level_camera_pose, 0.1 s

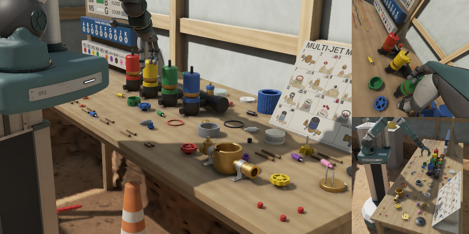R -95 332 1582, 0 100 0, 42 0 91, 57, tips 15 11 125, 24 83 125, 7 83 125. Base. Camera 504, 0 32 95, 100 -1 0
R476583646500600500542500591057t500500500i500500500m500500500 B500500500

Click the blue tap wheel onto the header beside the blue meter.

R473595644500600500541500591057m500501500
